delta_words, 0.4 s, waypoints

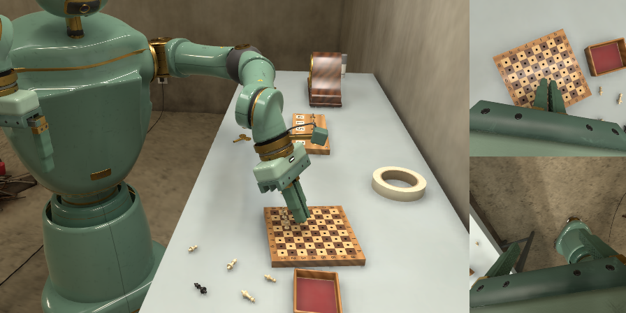R -374 316 601, 0 100 0, -97 0 22, 110. L 119 433 606, 37 90 -24, -57 1 -82, 5. Camera 1283, 0 46 89, 100 1 0

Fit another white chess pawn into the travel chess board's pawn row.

R right 1 near 1 L left 21 down 5 near 16 tipaway 1 cw 8 tipleft 3 close 5
